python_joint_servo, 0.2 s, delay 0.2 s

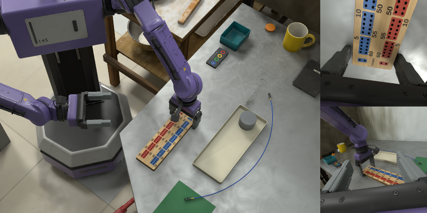R joints 119 27 51 109 97 -36 28, 493 111 203, 20 98 0, 98 -20 1, 90. L joints 142 -1 -23 106 35 -48 106, 474 378 13, 0 0 -100, -78 -63 0, 90. Torso joints 679. Camera 1282 78 1485, -51 13 -85, 24 97 1
right.servo_j([2.083, 0.470, 0.898, 1.899, 1.701, -0.630, 0.482])
right.gripper.move(0.090)
left.servo_j([2.480, -0.026, -0.393, 1.846, 0.619, -0.839, 1.857])
left.gripper.move(0.090)
torso.move(0.679)

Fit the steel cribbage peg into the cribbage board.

right.servo_j([2.083, 0.471, 0.898, 1.900, 1.701, -0.630, 0.481])
left.servo_j([2.527, -0.042, -0.404, 1.849, 0.620, -0.895, 1.884])
